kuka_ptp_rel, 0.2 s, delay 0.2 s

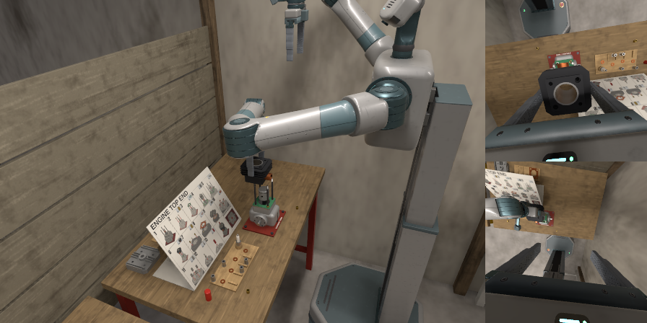R joints 133 24 -90 104 -47 97 -98, 439 -61 704, 0 0 -100, 0 -100 0, 128. L joints 85 40 -95 117 -98 84 -101, 528 169 293, 1 0 -100, -2 100 0, 112. Torso joints 928. Base. Camera 63 1199 977, 39 -77 -50, -90 -42 -6

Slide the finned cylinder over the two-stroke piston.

R: PTP_REL {A1 -0.03, A2 -0.01, A3 -0.02, A4 -0.05, A5 -0.03, A6 0.01, A7 -0.05}
L: PTP_REL {A1 -0.17, A2 0.04, A3 -0.04, A4 0.23, A5 -0.19, A6 -0.02, A7 0.21}
L: GRIP(101.7)
